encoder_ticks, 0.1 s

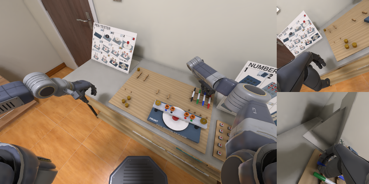R joints 32 75 -92 38 46 -106 126, 548 -455 31, -8 -14 -99, -49 -86 16, 5, tips 15 37 124, 24 57 126, 6 57 125, -10 40 63, -21 39 56. L joints 80 98 -101 117 80 -41 21, 439 261 128, 0 0 -100, -93 38 0, 38, tips 15 -20 125, 24 -74 125, 6 -73 125, -10 -40 66, -21 -39 59. Torso joints 538. Base. Head 0 52. Camera 109 0 592, 62 0 -79, 0 -100 0
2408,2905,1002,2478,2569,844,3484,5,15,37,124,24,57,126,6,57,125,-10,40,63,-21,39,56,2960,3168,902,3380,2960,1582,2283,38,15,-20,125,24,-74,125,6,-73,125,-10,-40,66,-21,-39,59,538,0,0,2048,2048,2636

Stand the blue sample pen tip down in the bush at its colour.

2413,2914,1006,2489,2570,832,3480,0,17,49,120,23,50,123,6,52,123,-10,40,61,-20,40,55,2960,3168,902,3380,2960,1582,2283,39,15,-20,125,24,-74,125,6,-73,125,-10,-40,66,-21,-39,59,538,0,0,2048,2049,2636
